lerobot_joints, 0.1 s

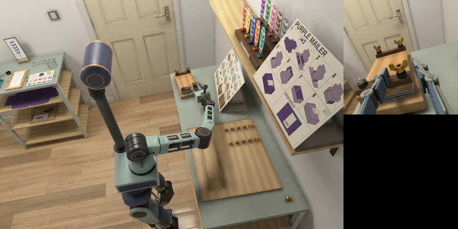R joints -5 108 80 67 1 21 74, 443 657 94, -13 98 -17, 99 12 -3, 52. Torso joints 425. Base. Camera 220 -791 1399, 1 68 -73, 98 -14 -12
{"j1.pos": -5.5, "j2.pos": 107.6, "j3.pos": 79.8, "j4.pos": 67.4, "j5.pos": 0.5, "j6.pos": 21.4, "j7.pos": 73.6, "grip.pos": 37, "t1.pos": 425.0, "forward.pos": 0.0, "left.pos": 0.0, "turn_left.pos": 0.0}

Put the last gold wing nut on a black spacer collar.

{"j1.pos": -2.7, "j2.pos": 104.9, "j3.pos": 78.1, "j4.pos": 71.5, "j5.pos": 1.5, "j6.pos": 19.9, "j7.pos": 76.0, "grip.pos": 38, "t1.pos": 425.1, "forward.pos": 0.0, "left.pos": 0.1, "turn_left.pos": 0.0}
